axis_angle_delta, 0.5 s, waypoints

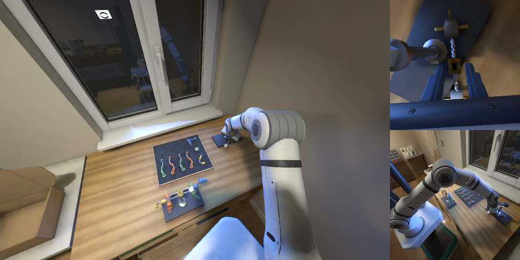R 509 503 843, 28 11 -95, 26 -96 -3, 30. Base. Head 52 47. Camera -27 213 1547, 42 53 -73, 78 -62 0

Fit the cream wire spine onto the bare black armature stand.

position: 0.4 0.1 -1.1; rotation: 0.74 -0.64 -0.20 0.1
base: 0.0 0.0 0.0
head: -0.1 0.0
